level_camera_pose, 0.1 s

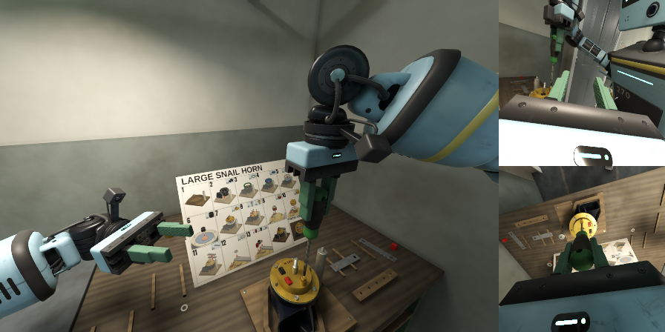R 116 180 269, -1 100 0, -91 -1 -42, 31. L -124 221 236, 93 -20 -30, -30 0 -95, 46. Base. Camera 469, 0 34 94, 100 0 0
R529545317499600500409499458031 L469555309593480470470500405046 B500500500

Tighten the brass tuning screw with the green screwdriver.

R529547317499600500409500459000
